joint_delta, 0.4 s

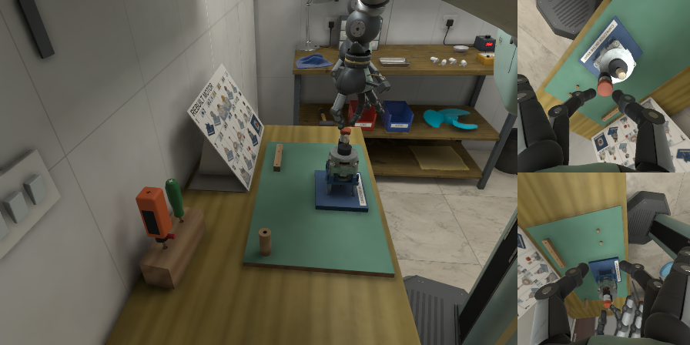R joints 121 38 -121 118 -59 20 -20, 463 -140 1079, -4 17 -98, -99 -17 1, 45, tips 0 -32 145, 23 102 129, 0 31 147, -23 103 129. L joints 115 18 -111 118 -70 14 65, 430 58 1064, 2 3 -100, 54 84 4, 23, tips 0 22 145, 23 -103 129, 0 -19 147, -23 -103 129. Torso joints 823. Base. Camera 310 859 1459, 36 -73 -58, -91 -41 -4

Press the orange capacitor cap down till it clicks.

R500500500500500500500501t500500500i500499501m500499500r500500500 L497510499503505497495484t500492500i500500500m500510500r500501501 B500500500
